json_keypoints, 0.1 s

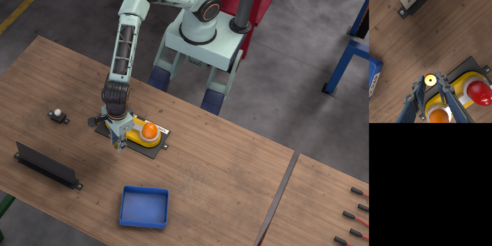R 613 -34 80, -1 1 -100, -45 -89 0, 26. Camera 1472 436 1646, -55 -16 -82, -42 90 10
{"arm": {"points": [614.0, -34.7, 199.7, 623.0, -13.7, 79.7, 602.4, -54.5, 79.7]}}

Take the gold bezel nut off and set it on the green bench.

{"arm": {"points": [617.0, -34.2, 167.3, 625.5, -21.1, 47.2, 607.7, -47.1, 47.3]}}
